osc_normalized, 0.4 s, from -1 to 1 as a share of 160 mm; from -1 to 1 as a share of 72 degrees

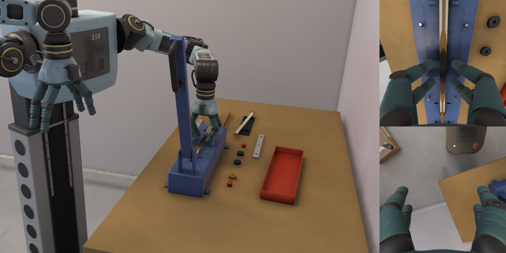R 329 -262 304, 0 0 -100, 0 100 0, 112, tips 19 -66 131, 19 66 131, -19 66 131, -19 -66 131. L 384 244 96, 0 0 -100, 94 34 0, 27, tips 19 22 131, 19 -22 131, -19 -21 131, -19 21 131. Base. Camera 1034 -813 640, -51 77 -38, 82 57 3

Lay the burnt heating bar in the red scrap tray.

[-0.003, 0.001, 0.001, 0.000, 0.000, 0.000, -1.00, 0.000, 0.000, 0.000, 0.000, 0.000, 0.000, 0.000, 0.000, 0.000, 0.000, 0.000, 0.000, 0.001, -0.002, -0.035, 0.000, 0.000, 0.000, 0.51, 0.000, 0.000, 0.000, 0.000, 0.000, 0.000, 0.000, 0.000, 0.000, 0.000, 0.000, 0.000, 0.000, 0.000, 0.000]
